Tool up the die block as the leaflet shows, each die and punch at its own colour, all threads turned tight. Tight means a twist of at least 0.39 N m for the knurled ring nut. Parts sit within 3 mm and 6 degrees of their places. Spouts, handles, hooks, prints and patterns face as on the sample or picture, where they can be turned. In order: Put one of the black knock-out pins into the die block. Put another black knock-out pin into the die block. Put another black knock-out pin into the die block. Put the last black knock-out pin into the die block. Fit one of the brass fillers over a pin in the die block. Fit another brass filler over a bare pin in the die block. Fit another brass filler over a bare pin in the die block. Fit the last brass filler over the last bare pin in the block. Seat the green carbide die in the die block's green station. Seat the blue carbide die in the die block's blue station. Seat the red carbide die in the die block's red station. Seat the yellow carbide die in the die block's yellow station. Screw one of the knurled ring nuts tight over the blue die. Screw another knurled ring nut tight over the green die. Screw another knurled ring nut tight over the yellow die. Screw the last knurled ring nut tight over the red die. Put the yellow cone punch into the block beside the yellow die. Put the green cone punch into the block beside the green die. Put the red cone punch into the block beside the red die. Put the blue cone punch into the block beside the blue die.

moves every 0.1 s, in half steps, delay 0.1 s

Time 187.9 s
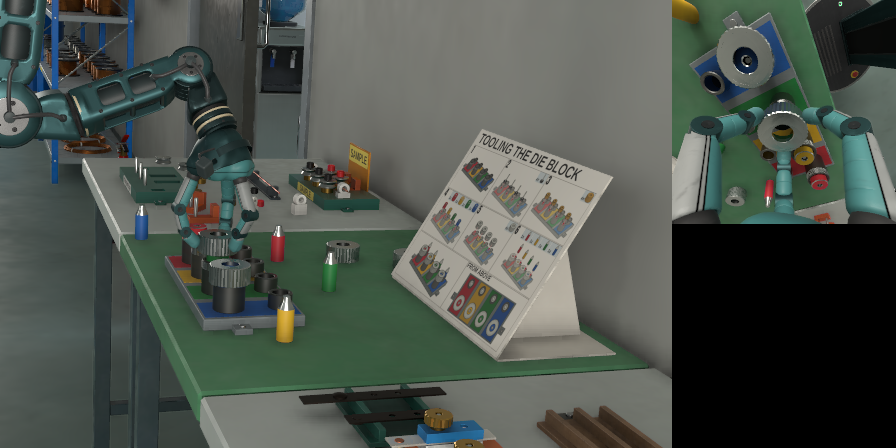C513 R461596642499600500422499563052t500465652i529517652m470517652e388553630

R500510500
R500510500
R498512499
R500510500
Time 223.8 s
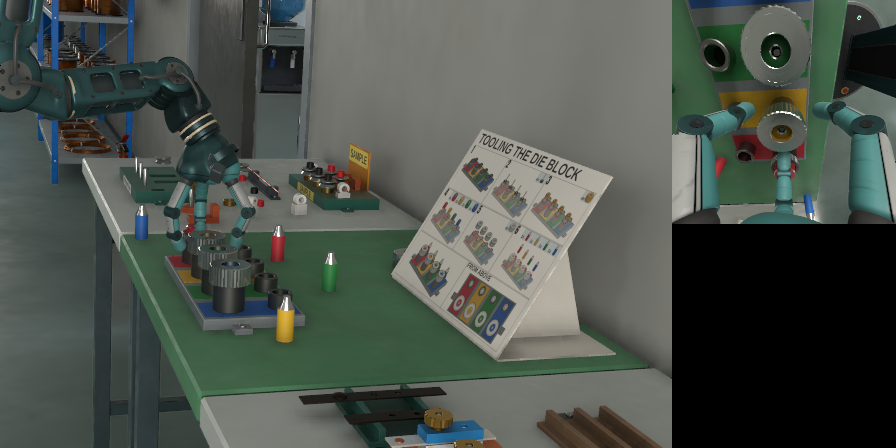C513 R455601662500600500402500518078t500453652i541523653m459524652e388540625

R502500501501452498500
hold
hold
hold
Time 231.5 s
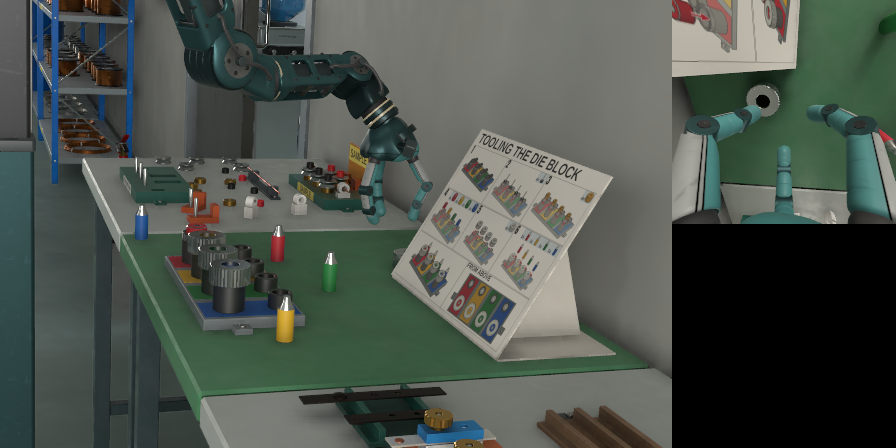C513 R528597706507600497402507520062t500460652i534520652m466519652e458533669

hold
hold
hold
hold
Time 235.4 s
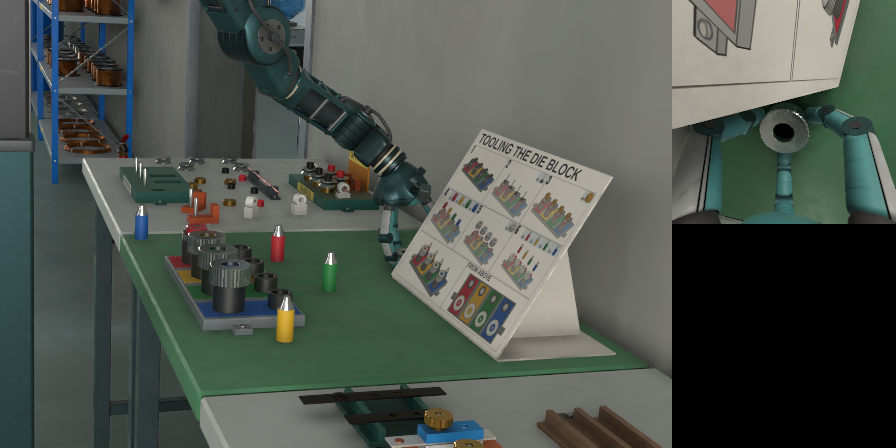C513 R538616707519598496403519515053t500466652i531518652m469518652e469524677

Rt500517494
hold
hold
R500478500
R496456501498500499500
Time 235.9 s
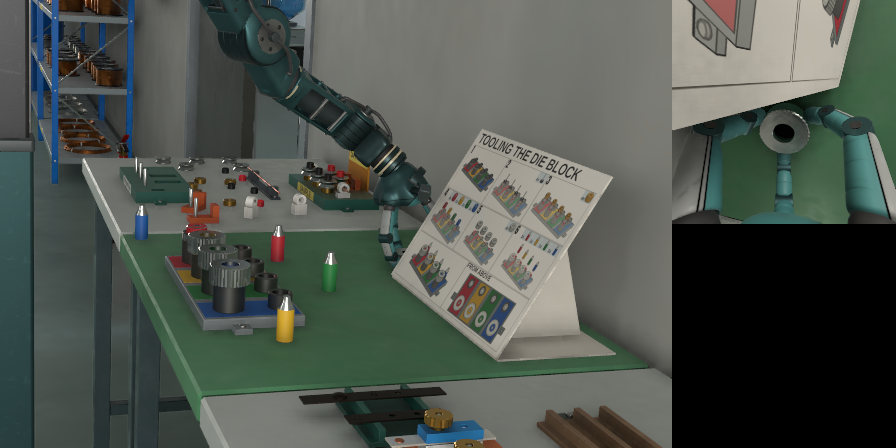C513 R538616707519598496403519515052t500467652i530517652m470518652e469524677

R475442500
R451438497499500497500
R428442490
R417446484
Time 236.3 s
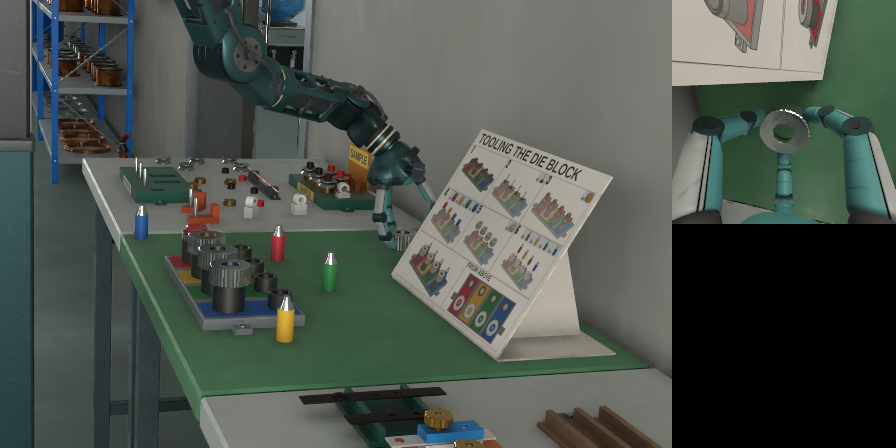C513 R534605707519598495403520515052t500467652i530517652m470518652e459532670

R410456480
R407464475
R406472472501500503500
R404478472
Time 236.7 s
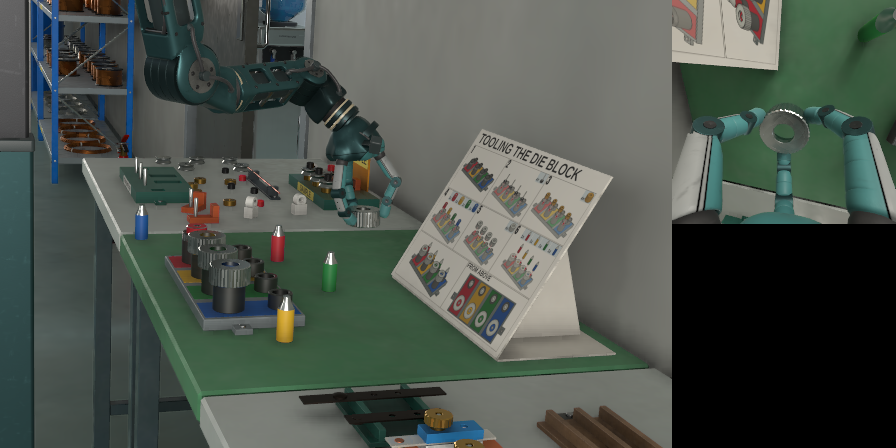C513 R515596703520598495403520514052t500467652i530517652m470518652e443539659

R405482470
R408482471501500503500
R428484477
R450490484
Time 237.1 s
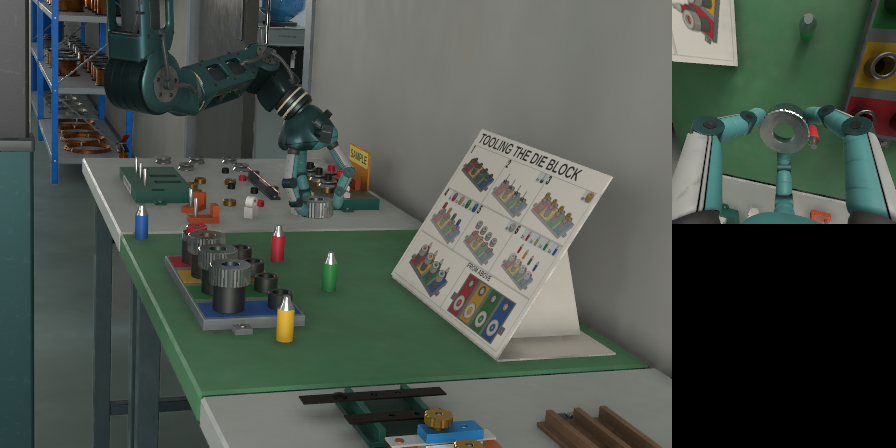C513 R495592696518598496403519514052t500467652i530517652m470518652e431541646

R475496492
hold
hold
hold
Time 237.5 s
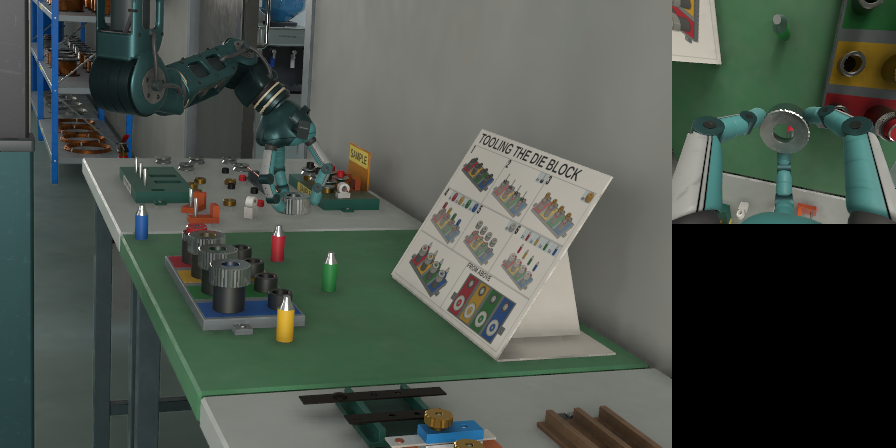C513 R488591694518598496403518514052t500467652i530517652m470518652e428541641

B499500500
B492500500
B478500500
Ri478489491m522488491 B462500500
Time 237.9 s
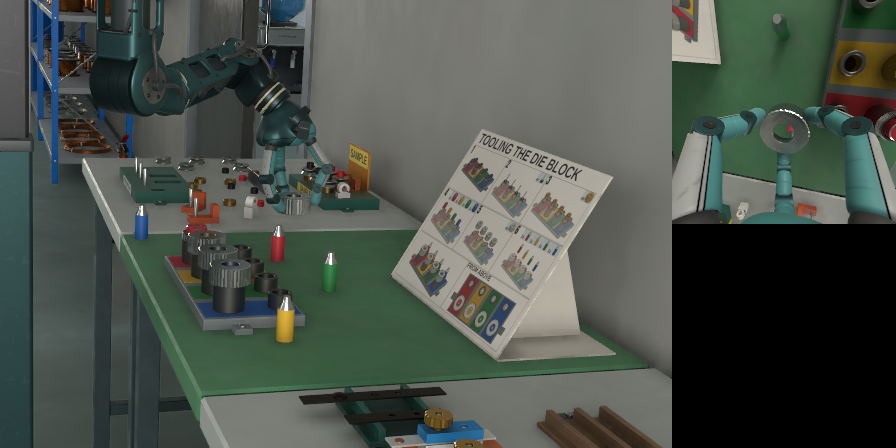C513 R487591694518598496403518514052t500467652i530517652m470518652e427541641

R490494497i478489491m522488491 B450500500
Ri478489491m522488491 B443500500
Ri478489491m522488491 B441500500
Ri478489491m522488491 B445500499
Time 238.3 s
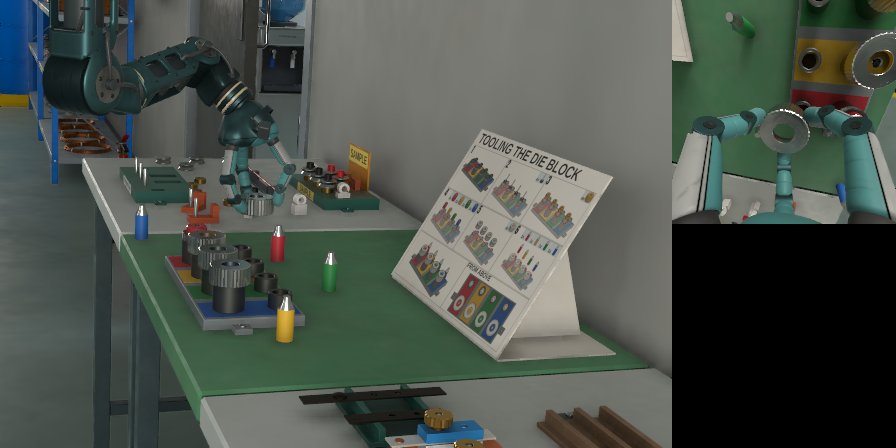C513 R469591688518598496403518515052t500467652i530517652m470518652e409541635

Ri478489491m522488491 B454500499
Ri478489491m522488491 B467500500
Ri478489491m522488491 B483500500
Ri478489491m522488491
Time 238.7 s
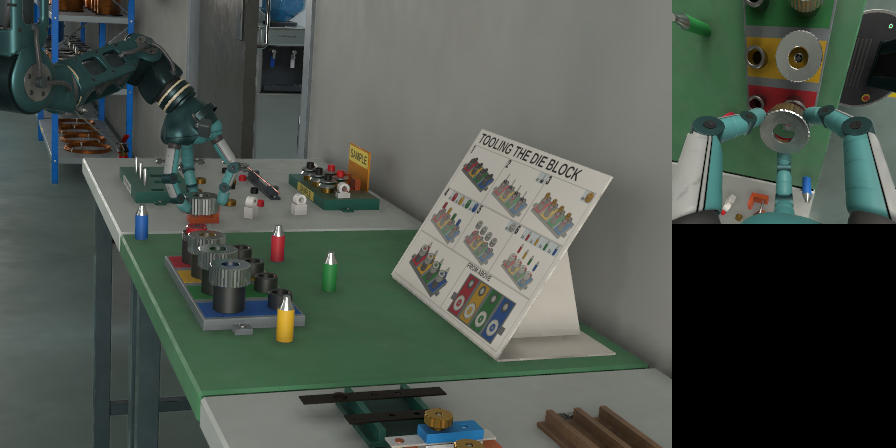C513 R449591682518598496403519515052t500467652i530517652m470518652e390541629

Ri478489491m522488491
Ri478489491m522488491
Ri478489491m522488491
Ri478489491m522488491
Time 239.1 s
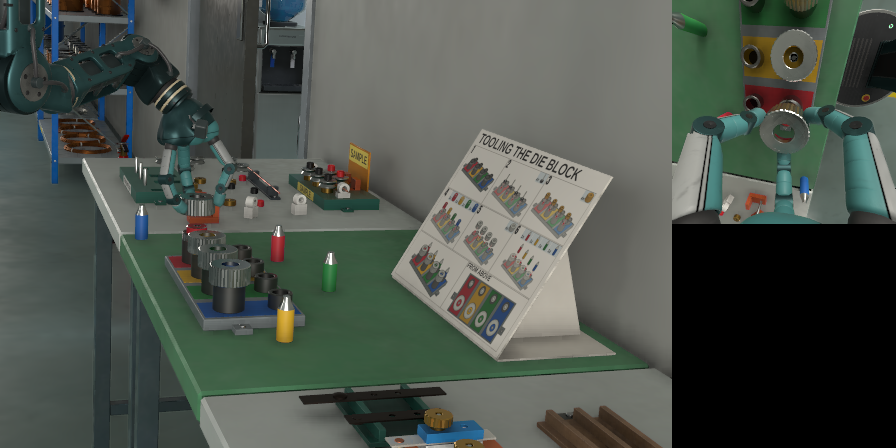C513 R450591682518598496403518515052t500467652i530517652m470518652e389541629

Ri477489491m522488491
Ri477489491m522488491
Ri477489491m522488491
Ri477489491m522488491
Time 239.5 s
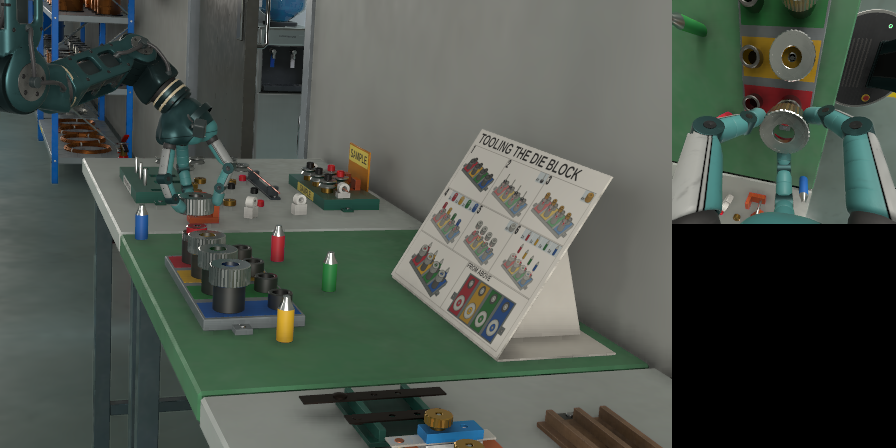C513 R449591682518598496403518515052t500467652i530517652m470518652e389541629

Ri477489491m522488491
Ri477489491m522488491
R500502500i477489491m522488491
R502506501i477489491m522488491
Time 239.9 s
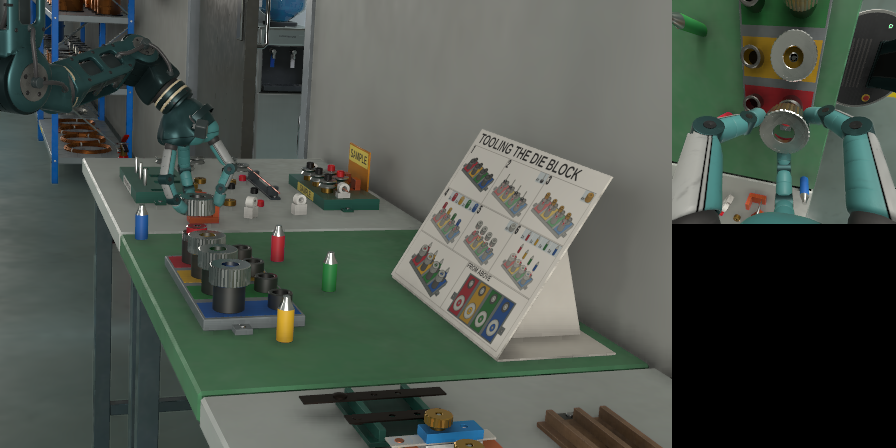C513 R449591682518598496403518515052t500467652i530517652m470518652e389541629

R502512501i477489491m522488491
R502514501i477490491m522488491
R500510500i477490491m522488491
Ri477490491m522488491
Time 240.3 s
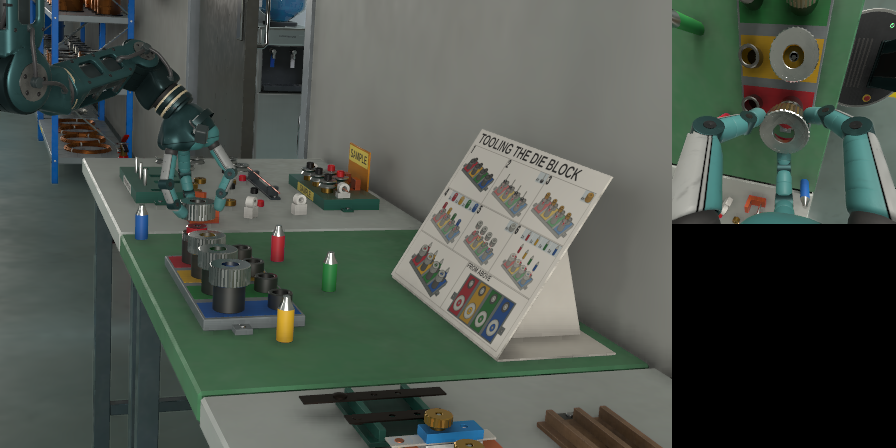C513 R450593682518598496403518515052t500467652i530517652m470518652e390541629

Ri477490491m522488491
Ri477490491m522488491
R500500500i477490491m522488491
R500504500i477490491m522488491
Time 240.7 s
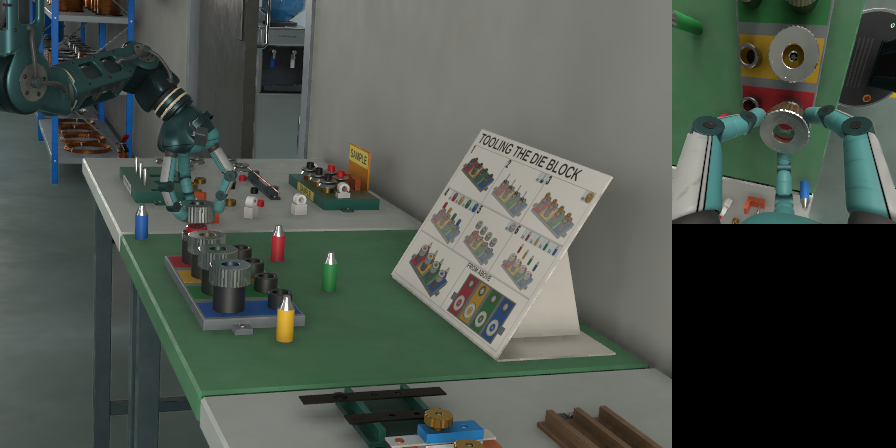C513 R449594682518598496403518515052t500467652i530517652m470518652e390541629

R499508502i477490491m522488491
R499510502i477490491m522489491
R500510500i477490491m522489491
R500510500i477490491m523489491
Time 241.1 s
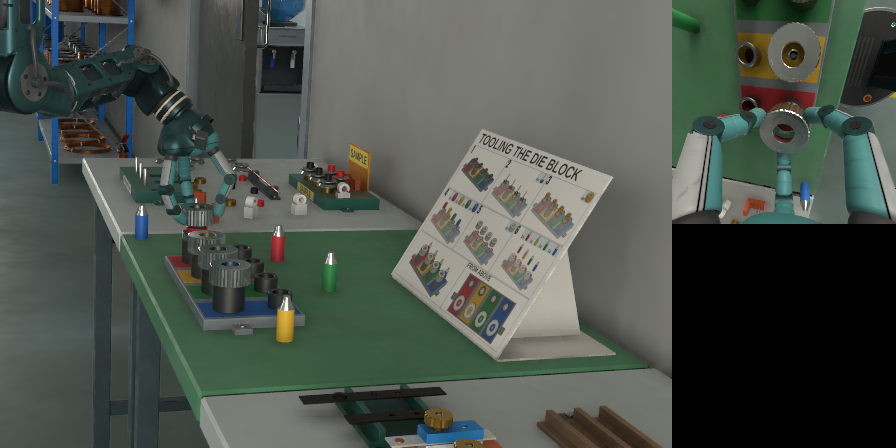C513 R449596682518598496403518515052t500467652i530517652m470518652e390541629

R500510500i477490491m523489491
R500510500t500516495i477490491m523489491
R500510500i477490491m523489491
R500510500i477490491m523489491
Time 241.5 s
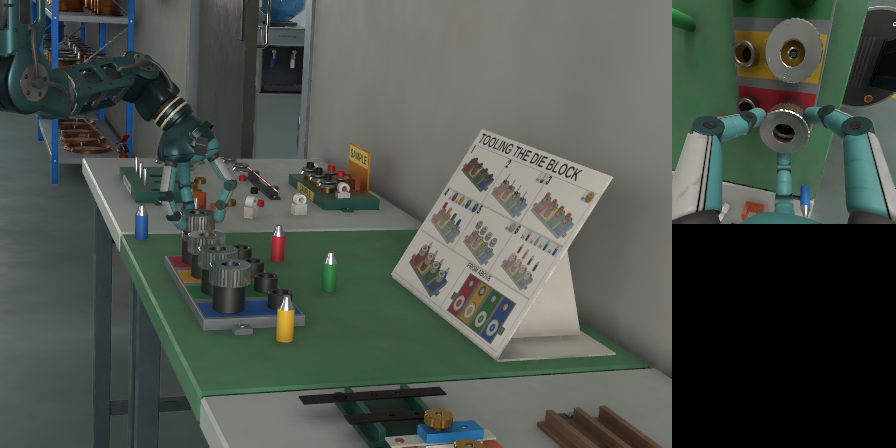C513 R450598682518598496403518515052t500467652i530517652m470518652e390541630

R500510500i477490491m522489491
R500510500i477490491m523489491
R498510499i477490491m523489491
R500510500i477490491m523489491
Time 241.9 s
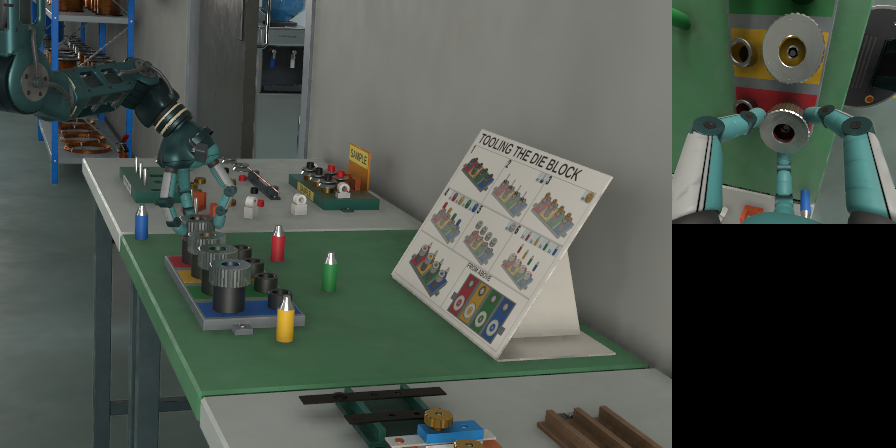C513 R450600682518598496403518515052t500467652i530517652m470518652e390541630

R501512498i477490491m522489491
R500498500i477490491m522489491
Ri477490491m522489491
Ri477491491m522489491
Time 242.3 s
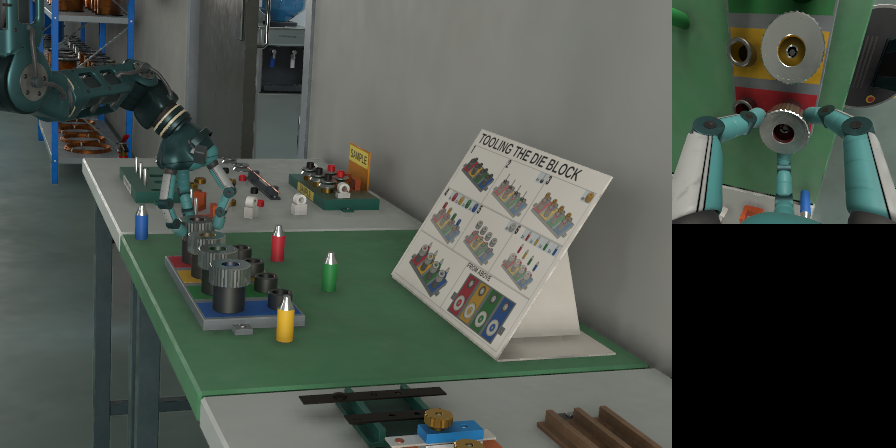C513 R449600682518598496403518515052t500467652i530517652m470517652e390541630

Ri477490491m522489491
Ri477490491m522489491
Ri477490491m522489491
R500502500t500512496i482493494m517492494
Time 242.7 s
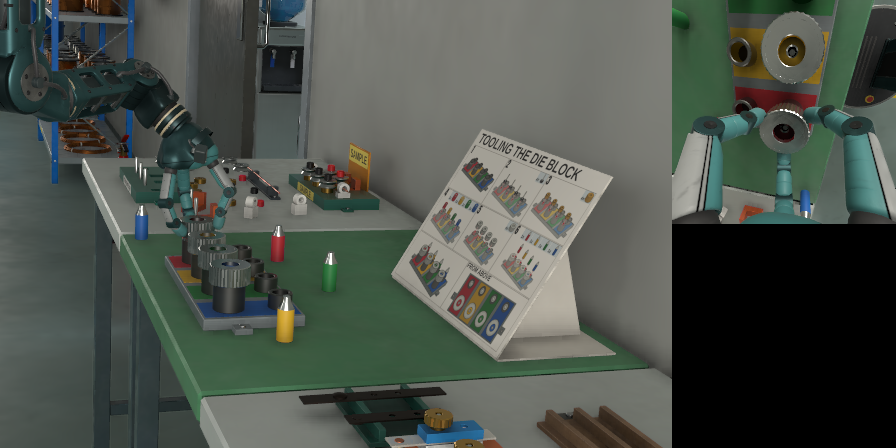C513 R449601682518598496403518515052t500467652i530517652m470517652e390541630

R501500498499500502500t500504499i494497499m506497499
R501500498501498504500t500499500i501500500m499500500
R501498498503498511500t500499500
R501498498505496518500t500498500i501501500m499501500
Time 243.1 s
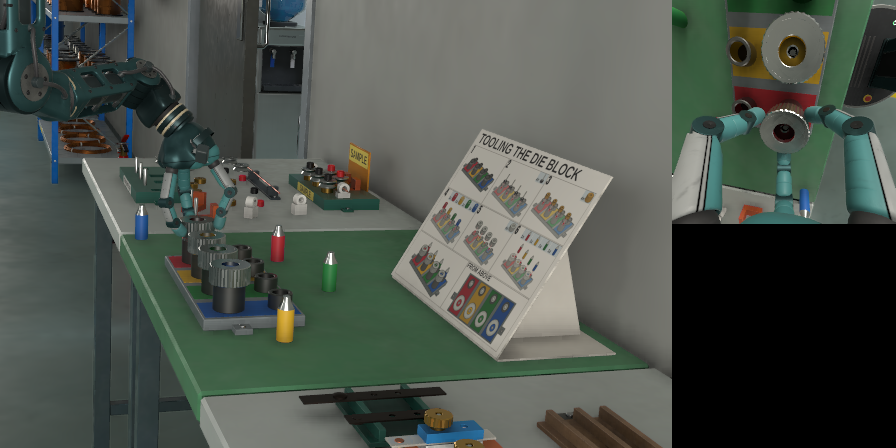C513 R449600682516599497402516514055t500465652i532518652m468518652e390541630

R500498500504496522500t500498500i502501500m499501500
R498498506504496522500t500494500i505503500m496503500
R492498533502498515500t500488500i509505500m491505500
R480498559t500489500m493504500
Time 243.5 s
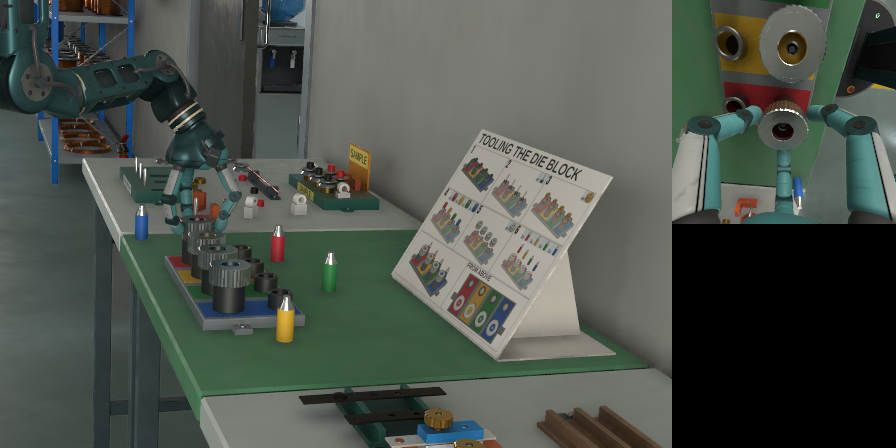C513 R449600683501600500401501512064t500460652i535520652m465520652e391541632

R454498553t500494500
R444500526t500499500m498501500
R479500487
R521500458502500501500
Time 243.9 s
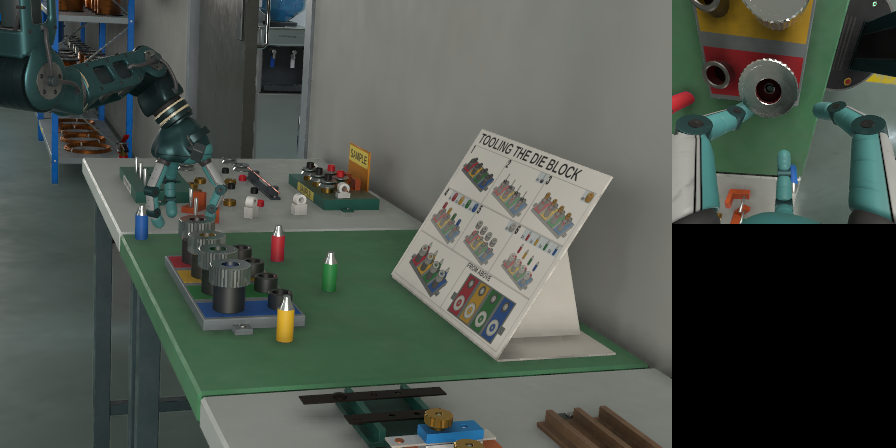C513 R440600692500600499401500511079t500451652i541523652m459523652e393541635

R526500431
R501502416
R464502428t500507500
R437500453
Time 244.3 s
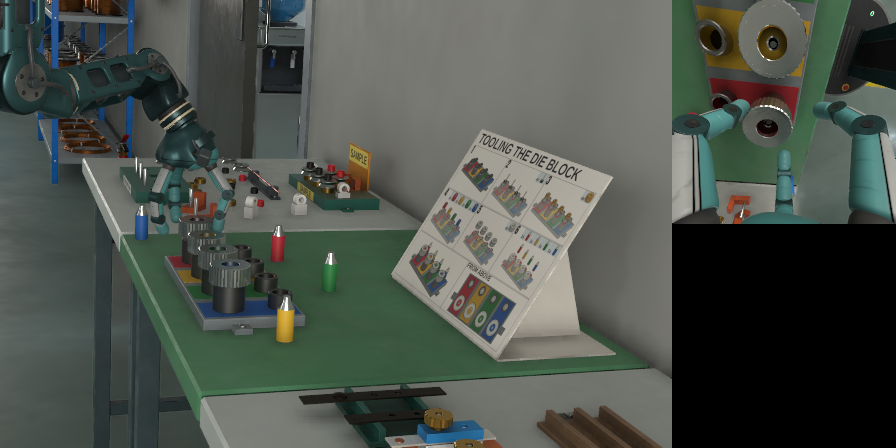C513 R444600680500600500401500511082t500447653i541524652m459524652e389541629

R425500491t500510499
R430502529t500510499
R457502558t500507499
R486502573
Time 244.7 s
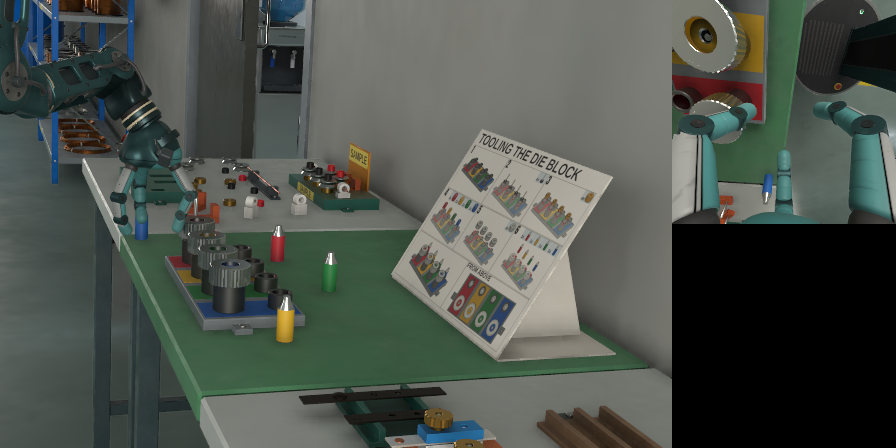C513 R430600679500600500401500512076t500456652i541524652m459524652e386540620

R521500567t500497500
R546500552t500495501
R565500520t500494501
R571500489t500492501
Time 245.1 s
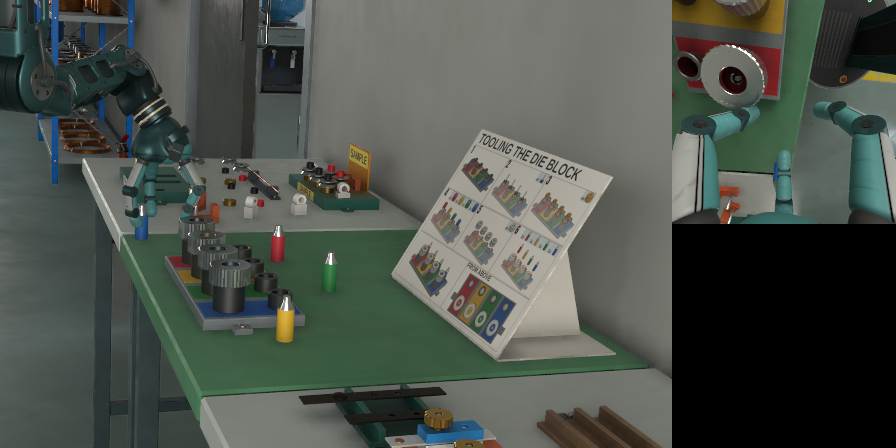C513 R434600692500600500401500512074t500458652i541524652m459524652e391541632

R559500453t500492501
R536502425t500492501
R497502415
R463502425t500502500
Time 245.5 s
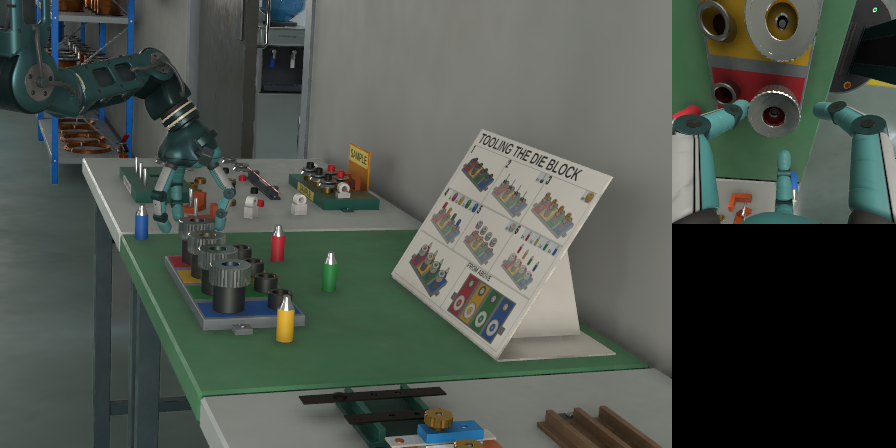C513 R445600683499600500401499511082t500447653i541524652m459524652e391541632

R436502457t500504499
R425502491t500507499
R434502530t500508499
R454500559t500508500
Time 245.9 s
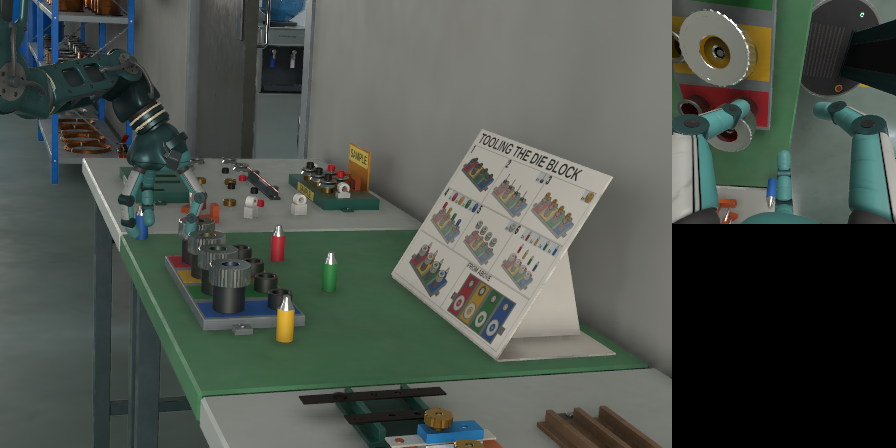C513 R432601676500600500401500512081t500448652i541524652m459524652e385540620

R489500576
R521500574
R549500551
R568500523t500496500
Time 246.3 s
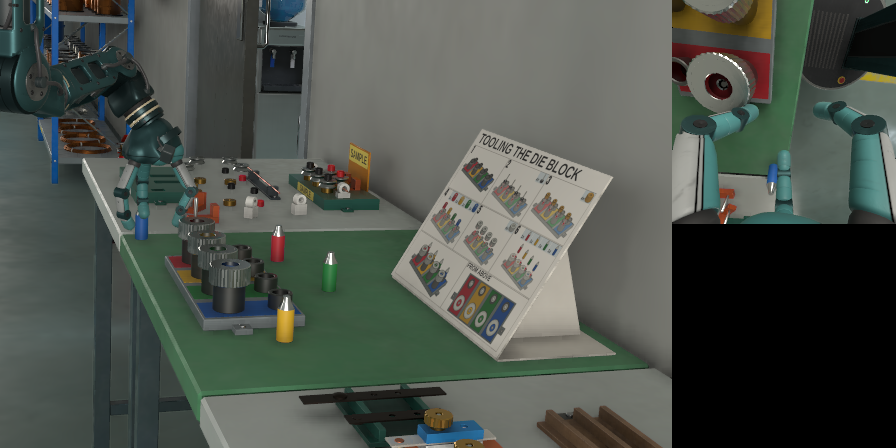C513 R431601690500600500401500512075t500457652i541524652m459524652e390541629

R570502484t500495500
R559502452t500492501
R530502425t500493501
R495502417t500498500
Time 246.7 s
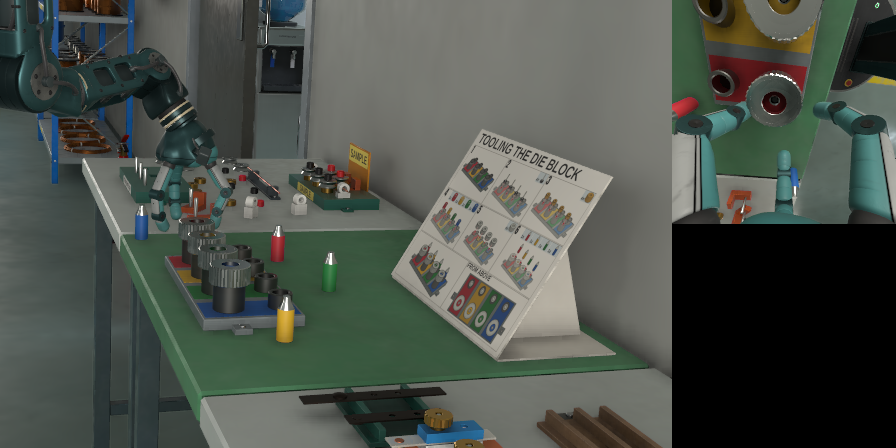C513 R445601688500600500401500511080t500450653i541524652m459524652e392541634

R459502431t500502500
R444502451t500505500
R484502470t500507500
R539502489t500508500
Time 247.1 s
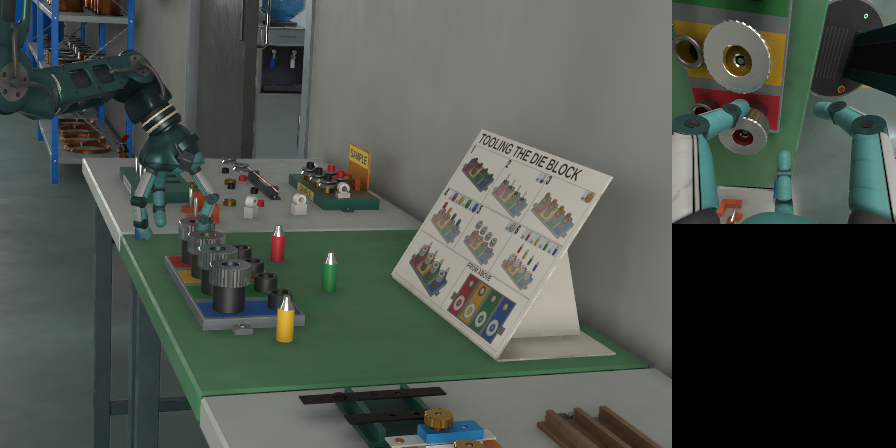C513 R438601675500600500401500512081t500448653i541524652m459524652e385540623

R561500532t500503500
R547500569
R511498566
R478498535
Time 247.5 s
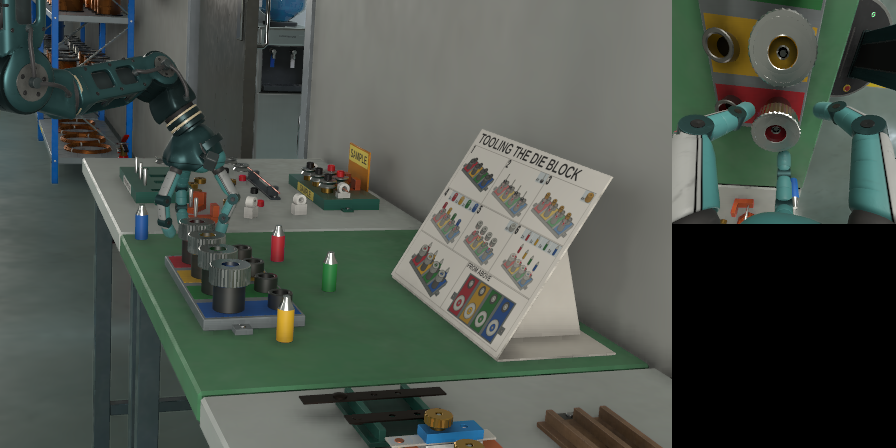C513 R448601683500600500401500512078t500453653i541524652m459524652e390541630

R469498486
R474500450
R460502439
R448502452t500509499
